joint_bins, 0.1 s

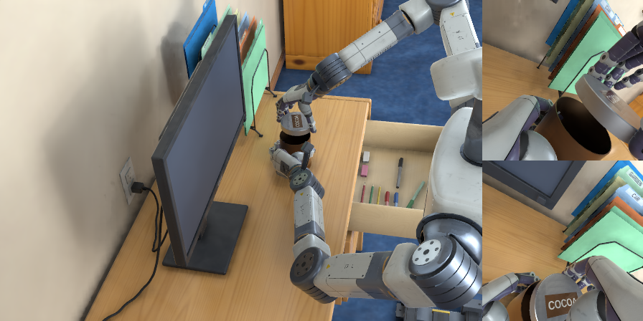R joints -44 119 30 117 61 -49 76, 541 -342 319, 0 0 -100, 98 -20 0, 91, tips 16 -6 125, 21 100 126, 4 99 125, -13 94 122, -27 92 108. L joints 49 -11 -80 60 -14 -18 142, 545 -344 225, -3 -95 -31, -100 3 0, 80, tips 16 1 124, 21 -94 125, 4 -95 125, -13 -95 122, -28 -92 108. Torso joints 602. Base. Camera 53 978 1429, 34 -67 -66, -92 -39 -8

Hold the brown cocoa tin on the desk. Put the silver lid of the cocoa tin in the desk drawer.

138 112 119 135 122 120 123 202 128 128 128 128 128 128 128 128 128 128 128 128 128 128 128 128 128 128 127 128 129 128 174 128 128 128 128 128 128 128 128 128 128 128 128 128 128 128 128 128 128 128
